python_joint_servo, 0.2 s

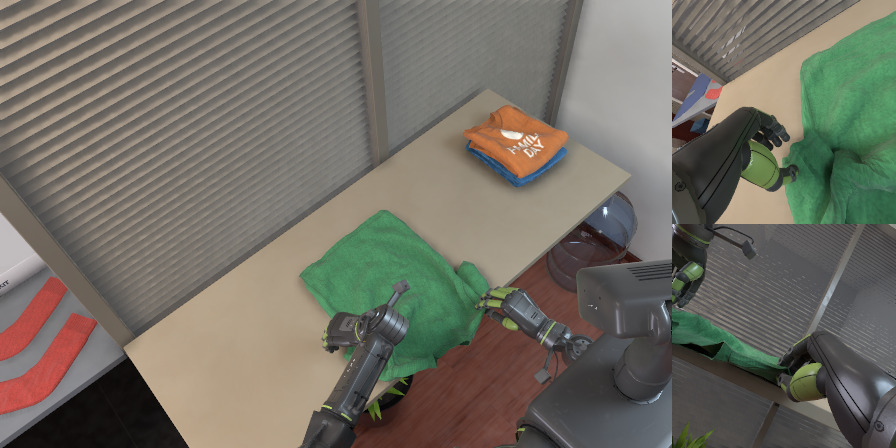R joints -17 36 -42 124 -87 -41 107, 376 -111 19, 80 23 -55, 57 0 82, 0, tips 16 47 121, 22 57 126, 3 55 124, -13 51 121, -27 52 109. L joints 65 41 -77 112 34 -91 89, 502 170 48, 1 -2 -100, -93 -37 0, 36, tips 14 -22 124, 21 -73 125, 4 -73 125, -13 -73 122, -28 -75 109. Torso joints 479. Base. Camera -46 475 1290, 53 -31 -79, -62 -77 -12
right.servo_j([-0.298, 0.627, -0.738, 2.156, -1.516, -0.722, 1.872])
right.gripper.move(0.000)
right.move_thumb(0.016, 0.047, 0.121)
right.move_index(0.022, 0.057, 0.126)
right.move_middle(0.003, 0.055, 0.124)
right.move_ring(-0.013, 0.051, 0.121)
right.move_little(-0.027, 0.052, 0.109)
left.servo_j([1.134, 0.720, -1.349, 1.956, 0.591, -1.596, 1.550])
left.gripper.move(0.036)
left.move_thumb(0.014, -0.022, 0.124)
left.move_index(0.021, -0.073, 0.125)
left.move_middle(0.004, -0.073, 0.125)
left.move_ring(-0.013, -0.073, 0.122)
left.move_little(-0.028, -0.075, 0.109)
torso.move(0.479)
base.move(0.000, 0.000, 0.000)

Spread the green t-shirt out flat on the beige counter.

right.servo_j([-0.298, 0.628, -0.739, 2.156, -1.518, -0.723, 1.873])
right.move_thumb(0.019, 0.065, 0.112)
right.move_index(0.020, 0.040, 0.118)
right.move_middle(0.004, 0.050, 0.122)
right.move_ring(-0.013, 0.052, 0.121)
left.servo_j([1.113, 0.699, -1.362, 1.925, 0.565, -1.595, 1.564])
left.move_thumb(0.015, -0.022, 0.124)
left.move_middle(0.004, -0.072, 0.125)
